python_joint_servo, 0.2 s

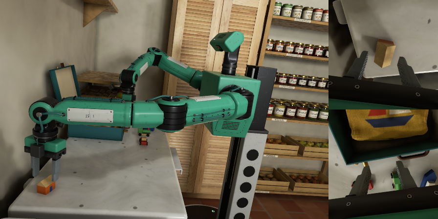R joints 112 19 -113 98 109 -72 73, 564 -33 115, 1 0 -100, -2 -100 0, 49. L joints 88 39 -90 37 90 -88 -109, 769 516 57, 1 0 -100, -95 30 -1, 58. Torso joints 582. Base. Camera 499 1226 473, -11 -97 -24, -99 8 11
right.servo_j([1.962, 0.339, -1.979, 1.719, 1.901, -1.259, 1.276])
right.gripper.move(0.049)
left.servo_j([1.539, 0.679, -1.571, 0.654, 1.573, -1.529, -1.900])
left.gripper.move(0.058)
torso.move(0.582)
base.move(0.000, 0.000, 0.000)

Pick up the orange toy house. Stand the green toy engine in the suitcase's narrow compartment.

right.servo_j([1.978, 0.401, -1.989, 1.872, 1.868, -1.233, 1.372])
left.servo_j([1.522, 0.673, -1.567, 0.641, 1.570, -1.514, -1.908])
